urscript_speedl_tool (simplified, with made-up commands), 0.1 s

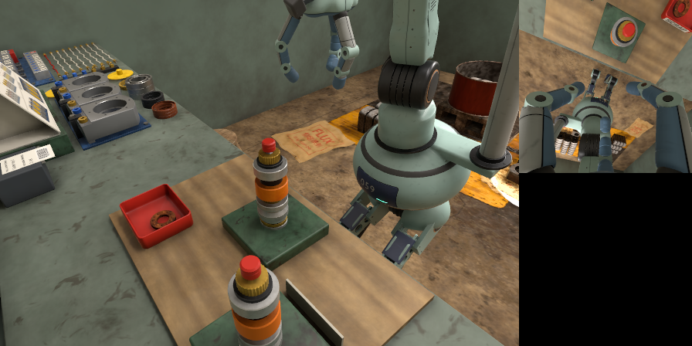R 84 202 532, 0 100 0, -48 0 88, 70, tips 0 -43 147, 37 21 146, -37 21 147. Base. Camera 1365, -4 60 80, 100 7 0

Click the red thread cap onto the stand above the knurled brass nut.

halt
